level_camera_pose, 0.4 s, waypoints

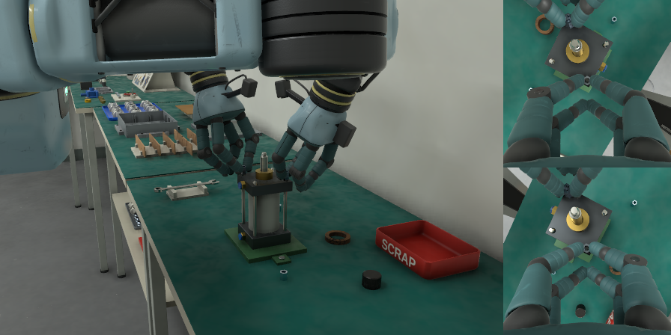R 66 235 718, -30 91 27, 66 0 75, 4, tips 18 -10 130, 19 10 130, -19 5 128, -19 -5 128. L -30 235 772, 27 93 -24, -66 -1 -75, 4, tips 18 10 129, 19 -10 130, -19 -5 128, -19 5 128. Base. Camera 359, 0 29 96, 100 1 0
R516559429470591527566500575004t500500500i500500500m500500500r500500500 L493559443527593476434499425004t500500500i500500500m500500500r500500500 B500500500

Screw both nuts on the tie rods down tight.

R513559428496591542600500509000t500516492i500476486m500481489r500519489 L496559445503593463400500491000t500483491i500529482m500522486r500478486
